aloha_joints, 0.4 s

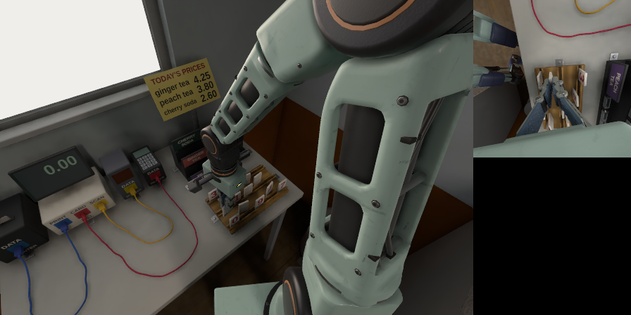R joints 5 16 31 136 -16 31 -96, 332 128 83, 1 0 -100, 72 69 1, 4. Torso joints 342. Base. Head -5 48. Camera -1 128 665, 67 -6 -74, -9 -100 0
[0.090, 0.272, 0.535, 2.372, -0.272, 0.541, -1.673, 0.03, 0.342, 0.000, 0.000, 0.000, -0.090, 0.839]

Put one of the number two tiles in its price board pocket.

[0.144, 0.237, 0.573, 2.170, -0.180, 0.777, -1.763, 0.00, 0.342, 0.000, 0.000, 0.000, -0.090, 0.839]
